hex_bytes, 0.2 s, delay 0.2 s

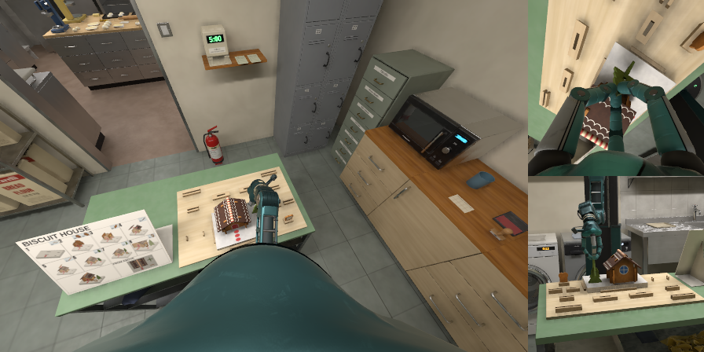R -32 736 401, -11 97 22, 29 24 -93, 2, tips 0 -7 152, 10 6 151, -9 5 152. Base. Camera 900, 0 81 59, 100 0 0

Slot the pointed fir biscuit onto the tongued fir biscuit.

801812846800800800FFF800800800800800800800800800800800800
